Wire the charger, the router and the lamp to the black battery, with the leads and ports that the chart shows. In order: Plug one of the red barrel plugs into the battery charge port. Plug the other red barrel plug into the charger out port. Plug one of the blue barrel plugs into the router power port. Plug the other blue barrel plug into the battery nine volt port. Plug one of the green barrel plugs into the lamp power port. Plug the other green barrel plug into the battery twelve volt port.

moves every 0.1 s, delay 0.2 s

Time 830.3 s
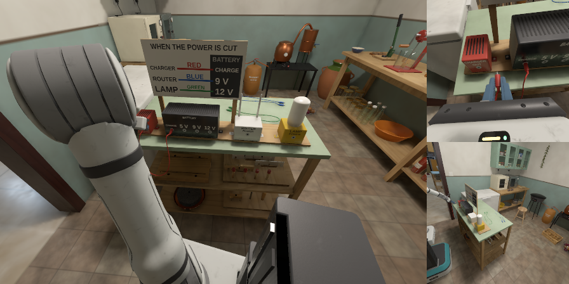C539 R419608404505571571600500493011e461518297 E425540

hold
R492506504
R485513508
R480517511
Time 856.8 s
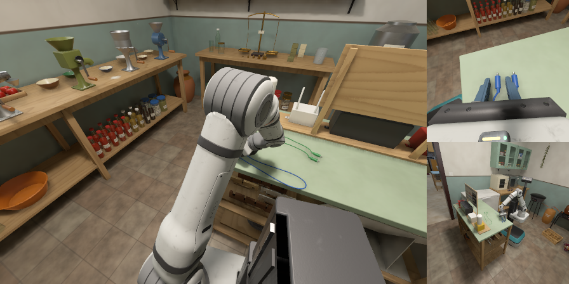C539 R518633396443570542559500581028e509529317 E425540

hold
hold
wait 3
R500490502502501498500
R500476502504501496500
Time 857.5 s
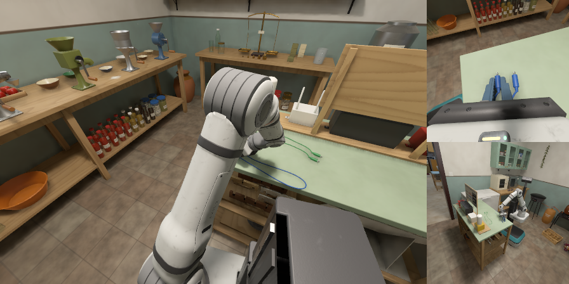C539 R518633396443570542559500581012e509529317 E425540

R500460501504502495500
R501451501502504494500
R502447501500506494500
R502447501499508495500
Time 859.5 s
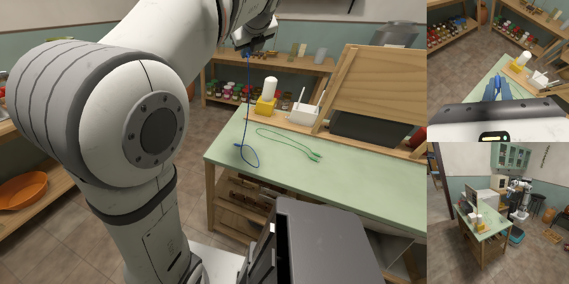C539 R523525403504565576594472518012e479514280 E425540

R502444506512512504500
R503444506513512504500
R503445506514512504500
R502445505515511505500
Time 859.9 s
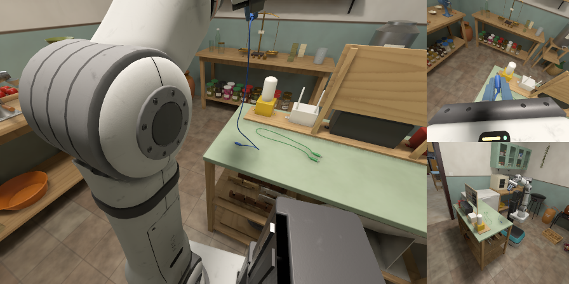C539 R524501406517553583597477496012e480514284 E425540

R501446505516510505500
R498448505516509506500
R488453504515507508500
R476460502513505509500
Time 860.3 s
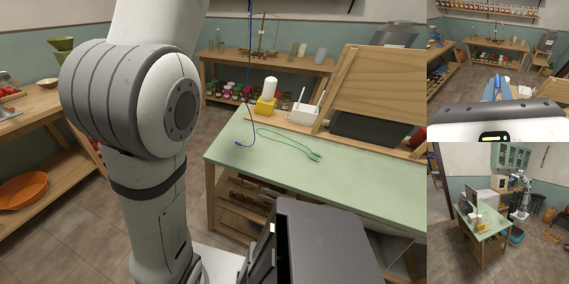C539 R525477408527536589596488475012e482515291 E425540

R462474499508503510500
R451490496503500510500
R447503495499498509500
R447511493496497509500
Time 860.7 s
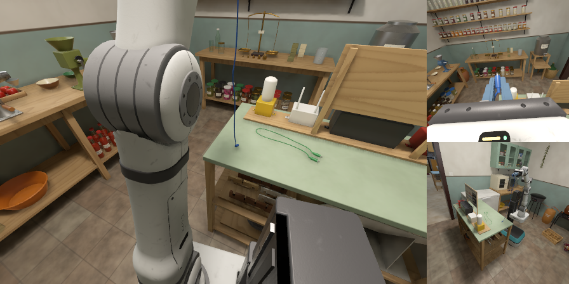C539 R512462408529527592595506468012e480516293 E425540

R448517494494497509500
R449521495494497508500
R450525494493498507500
R452528494492498507500
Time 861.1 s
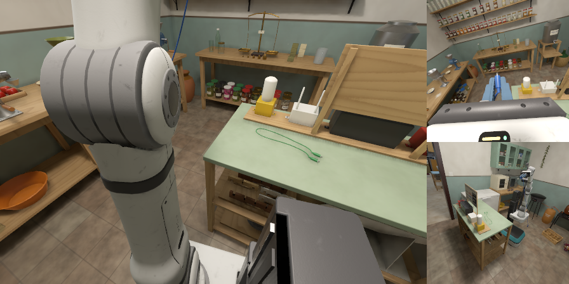C539 R489468405523535591594516470012e475515287 E425540

R455531495491499506500
R457534495491500504500
R459537495490501503500
R462539494490502502500
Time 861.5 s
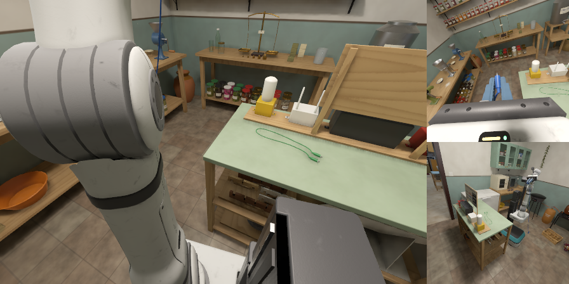C539 R468480402518547586593521469012e473514283 E425540

R465541495490504501500
R467543495491505500500
R469545496491506498500
R472546496491506497500
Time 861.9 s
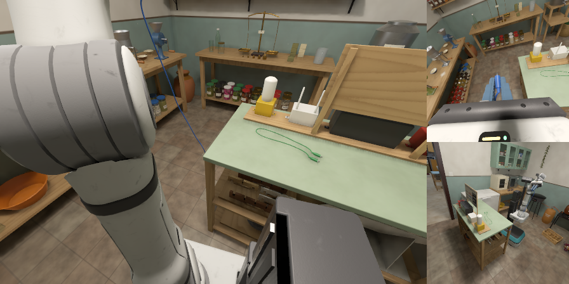C539 R452498399521559578591517462012e472514283 E425540

R475546496492507496500
R478543496494507495500
R484534497495505495500
R490524498496504496500
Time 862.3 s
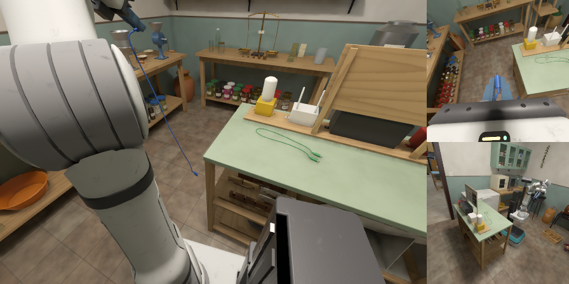C539 R440518397533566568587507451012e468515285 E425540

R495513499
hold
R500500499500500500500
hold
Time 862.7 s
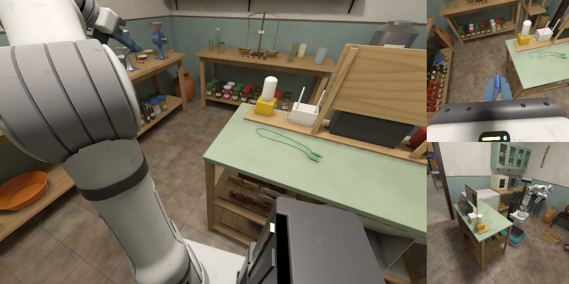C539 R436527396539567563585500447012e466515287 E425540

hold
hold
hold
hold
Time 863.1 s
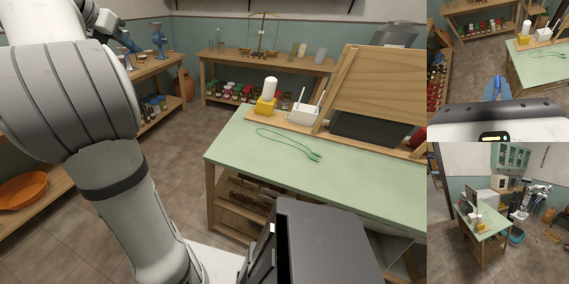C539 R436527396539567563585500447012e466515287 E425540

hold
hold
hold
hold
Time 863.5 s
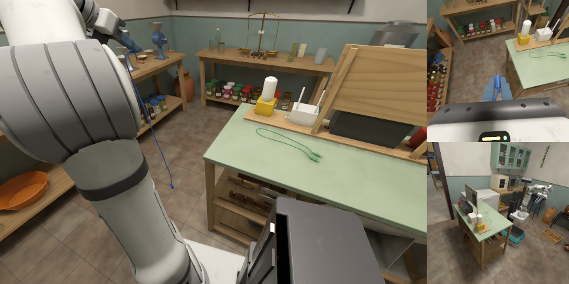C539 R436527396539567563585500447012e466515287 E425540

hold
hold
hold
hold
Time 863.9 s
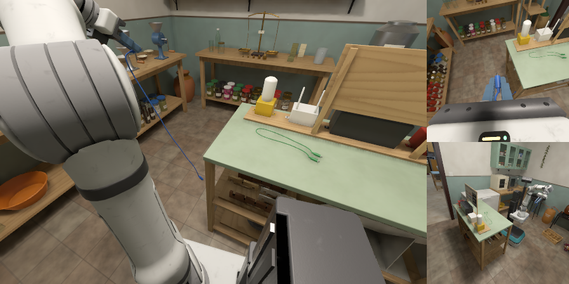C539 R436527396539567563585500447012e466515287 E425540

hold
hold
hold
hold
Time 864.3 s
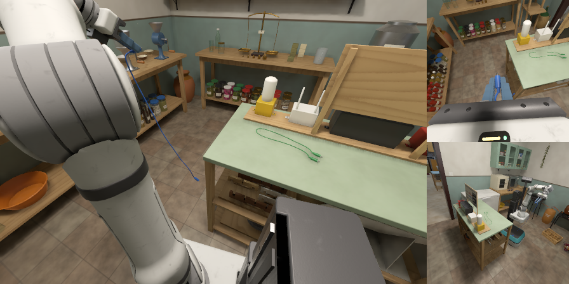C539 R436527396539567563585500447012e466515287 E425540

hold
hold
hold
hold
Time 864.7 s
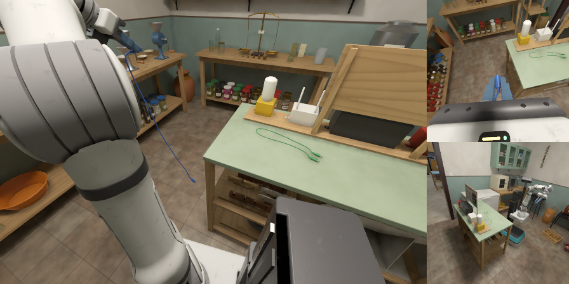C539 R436527396539567563585500447012e466515287 E425540

hold
hold
hold
hold
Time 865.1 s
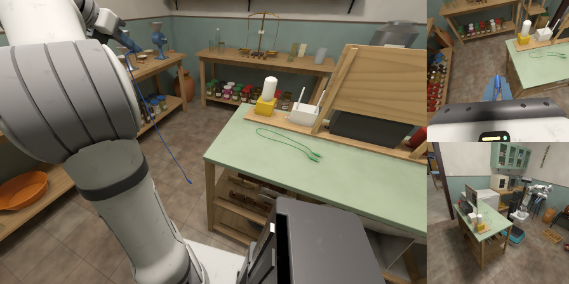C539 R436527396539567563585500447012e466515287 E425540

hold
hold
hold
hold
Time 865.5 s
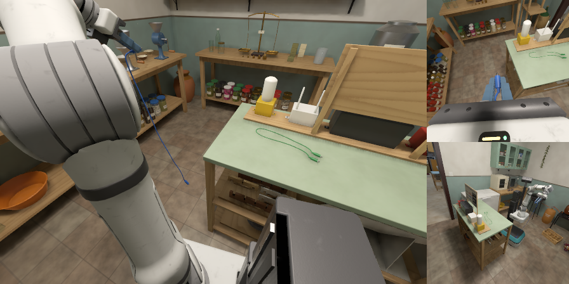C539 R436527396539567563585500447012e466515287 E425540

hold
hold
hold
hold
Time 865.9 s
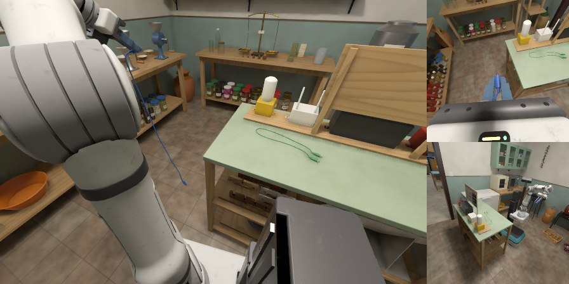C539 R436527396539567563585500447012e466515287 E425540

hold
hold
hold
hold
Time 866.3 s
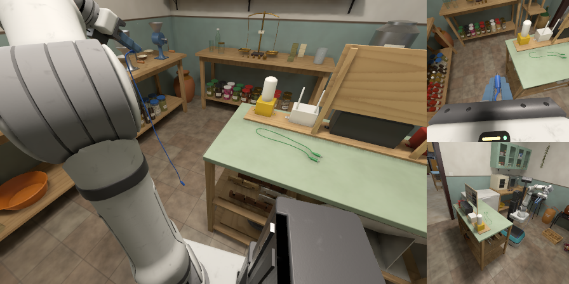C539 R436527396539567563585500447012e466515287 E425540

hold
hold
hold
hold
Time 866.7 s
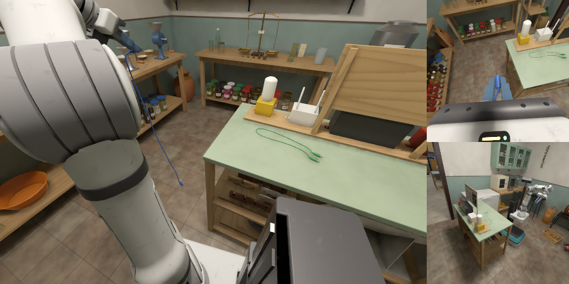C539 R436527396539567563585500447012e466515287 E425540

hold
hold
hold
hold
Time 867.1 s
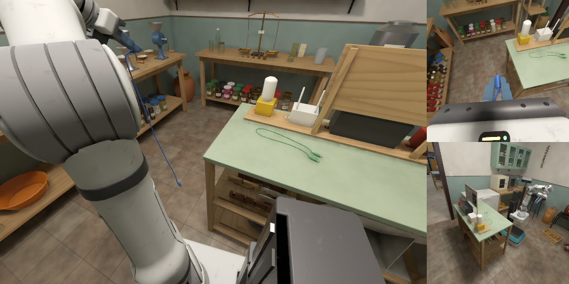C539 R436527396539567563585500447012e466515287 E425540

hold
hold
hold
hold
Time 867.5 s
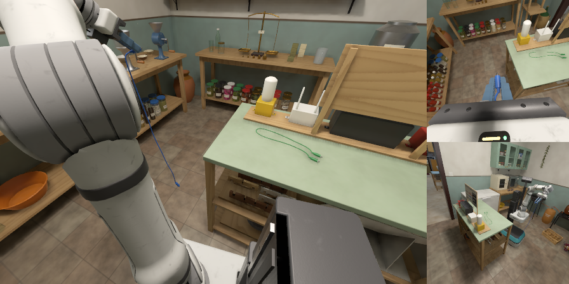C539 R436527396539567563585500447012e466515287 E425540

B501500499
B504500497
B507500493
B511500488
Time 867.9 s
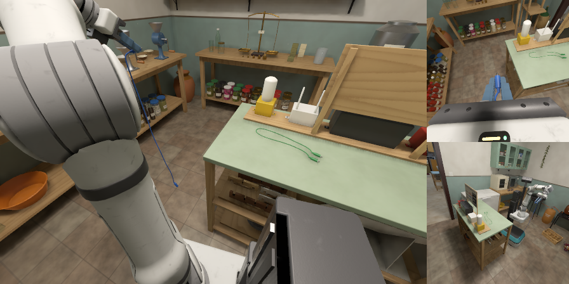C539 R436527396539567563585500447012e466515287 E425540

B514500482
R499500501 B517500478
R501500501 B521499474
B524499470
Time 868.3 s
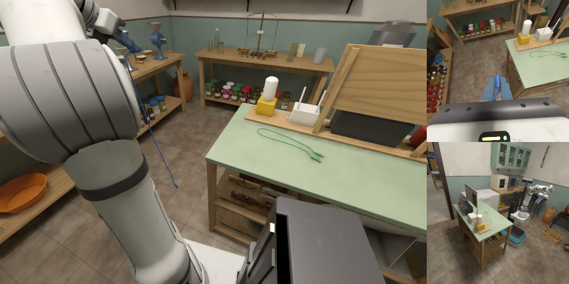C539 R436527396539567563585500447012e465515288 E425540

B527499467
B531498464
B534498460
B536498458
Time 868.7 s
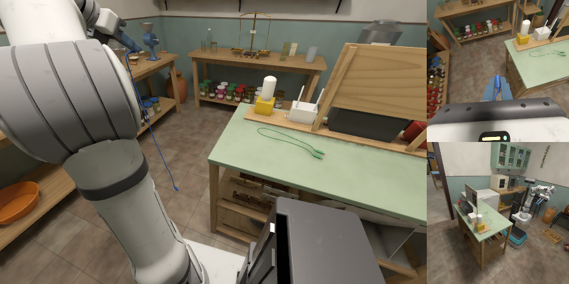C539 R437527396539567563585500447012e464515288 E425540

B539497454
B542497451
B544497449
R501499499 B546496447
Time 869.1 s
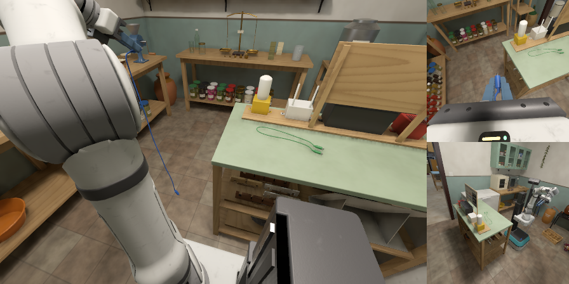C539 R437527396539567563585500447012e464515288 E425540

B548495447
B550495445
B552494443
B554493443
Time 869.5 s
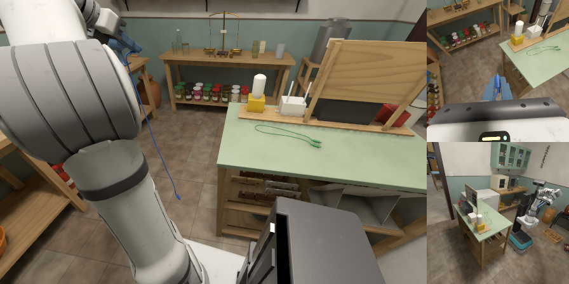C539 R437527396539567563585500447012e464515288 E425540

B555493443
B556493444
B557492444
B558491446
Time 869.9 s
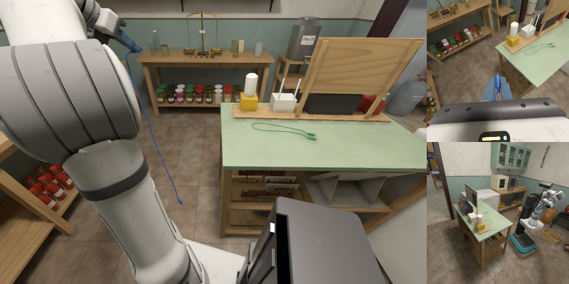C539 R437527396539567563585500447012e464515288 E425540

B558491448
B560490449
B561489449
B561489449
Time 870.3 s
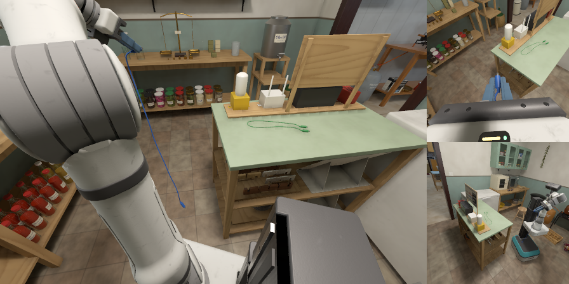C539 R437526396539567563585500447012e463515289 E425540

B562488448
B562489449
B561488448
B562487449
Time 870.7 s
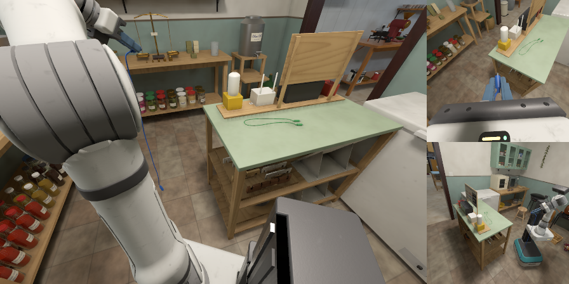C539 R437527396539567563585500447012e464515288 E425540

B561486449
B559487450
B559486451
B558485453
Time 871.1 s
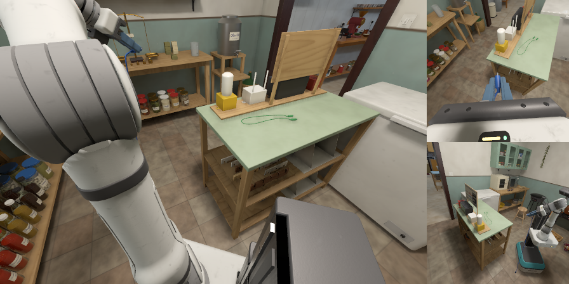C539 R437527396539567563585500447012e464515288 E425540

B556486454
B553485456
B551484458
B549484460
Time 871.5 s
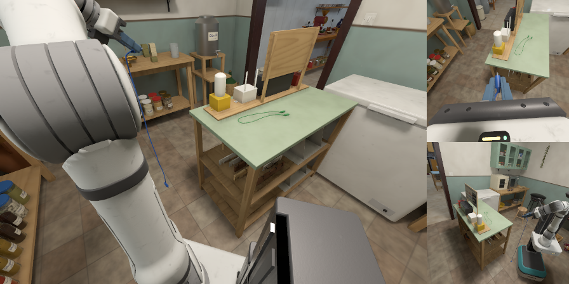C539 R437527396539567563585500447012e464515288 E425540

B547483462
B544483465
B541483468
B538482472
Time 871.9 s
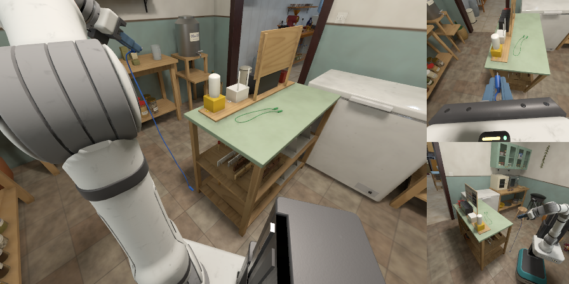C539 R437527396539567563585500447012e464515288 E425540

B534482475
B531482478
B528481482
B525481484
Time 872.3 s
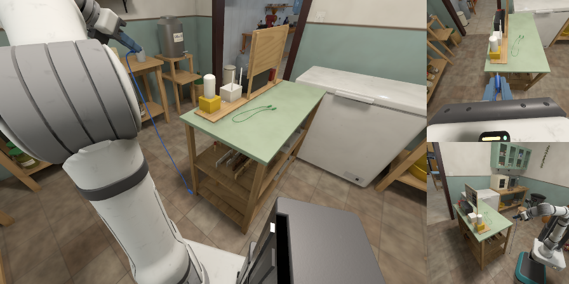C539 R437527396539567563585500447012e465515288 E425540

B521481487
B518481491
R500500500 B515481495
B511481499
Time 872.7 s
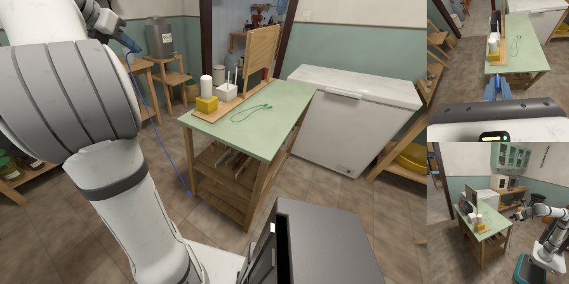C539 R437527396539567563585500447012e465515288 E425540

B507480503
B503480506
hold
R500499500 B499480507
